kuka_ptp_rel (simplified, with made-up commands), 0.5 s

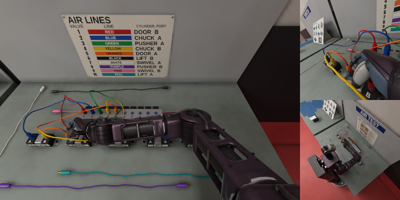R joints 60 -1 -95 95 16 -39 119, 363 305 54, -29 76 -58, 94 34 -3, 3, tips 14 26 90, 16 46 93, 6 38 53, -8 37 47, -18 35 43. Torso joints 679. Base. Head 0 50. Camera 128 -1 535, 64 0 -77, 0 -100 0

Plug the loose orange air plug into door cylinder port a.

PTP_REL {A1 -3.70, A2 1.00, A3 -0.27, A4 -0.46, A5 -10.24, A6 2.18, A7 1.41}
GRIP(0.0)
SET_thumb({thumb_x 1.0, thumb_y 1.1, thumb_z -1.0})
SET_index({index_x 1.0, index_y -0.9, index_z -0.9})
SET_torso({t1 -1.1})
